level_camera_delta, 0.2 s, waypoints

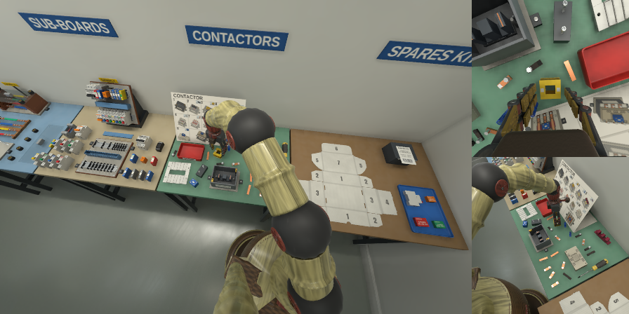R -103 871 517, 0 100 0, -90 0 43, 64. Camera 929, 0 88 47, 100 0 0

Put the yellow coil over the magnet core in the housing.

R500516501499500500500
